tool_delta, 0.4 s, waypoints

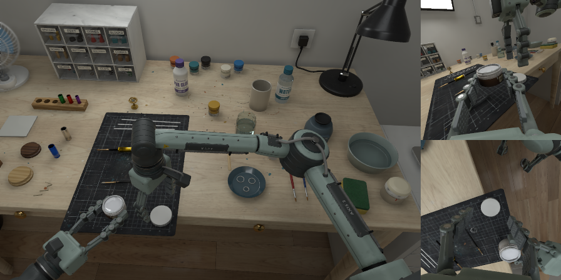R -125 674 385, -1 100 0, -55 -1 -84, 82. L -238 686 368, 62 0 79, 79 0 -62, 49. Camera 755, 1 75 66, 100 -1 0

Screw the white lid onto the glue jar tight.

R500500504500500500500 L500500500500500500490
